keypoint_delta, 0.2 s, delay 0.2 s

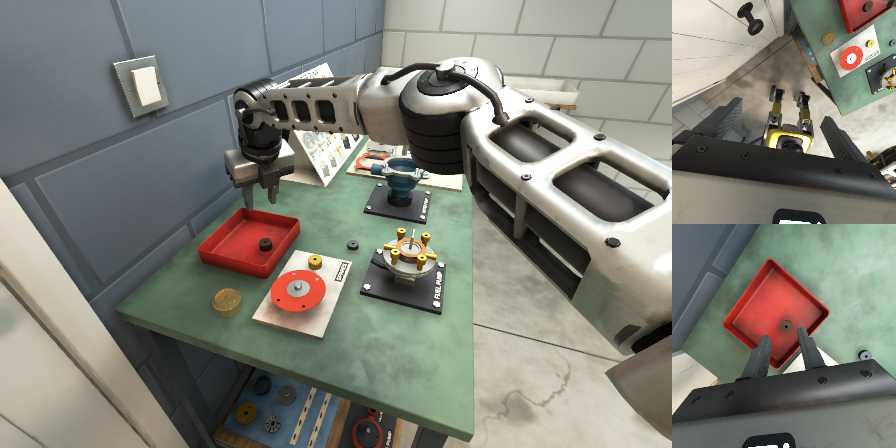R -149 328 532, -18 95 25, 83 1 55, 38. L -267 3 163, 0 100 0, 91 0 42, 110. Base. Head -25 36. Camera 461, 0 59 81, 100 0 0

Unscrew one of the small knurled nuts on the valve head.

R572473491506498520515511455 L500500500 B500500500
